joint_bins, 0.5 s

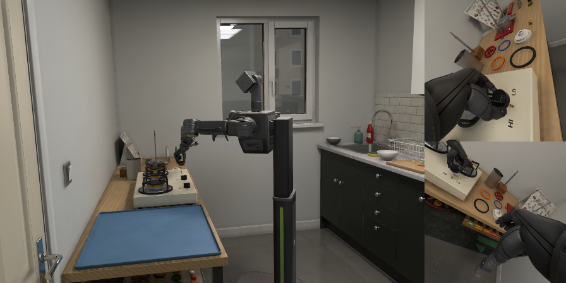R joints 94 99 -89 121 87 -59 9, 422 -399 256, -1 0 -100, 97 25 -1, 81, tips 13 -11 103, 18 89 104, 3 90 105, -10 91 102, -23 86 87. L joints 92 7 -110 77 61 -49 66, 596 -75 140, -1 -1 -100, -93 35 0, 20, tips 12 -17 104, 12 -61 105, 6 -38 53, -8 -36 47, -18 -35 42. Torso joints 830. Base. Camera -457 2084 609, 35 -93 -14, -94 -35 -3

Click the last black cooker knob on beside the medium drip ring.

128 128 128 128 128 128 128 255 128 128 128 128 128 128 128 128 128 128 128 128 128 128 128 123 126 127 123 127 129 128 15 128 128 128 128 128 128 128 128 128 128 128 128 128 128 128 128 128 128 128
